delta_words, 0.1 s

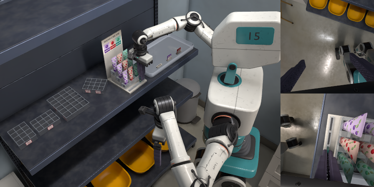R -37 1036 1183, 0 100 0, -73 0 68, 3. L 49 973 665, 0 100 0, 33 0 94, 128. Base. Camera 2079, -3 70 71, 100 4 0

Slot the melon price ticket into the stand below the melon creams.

R open 15 L right 0 B500500500
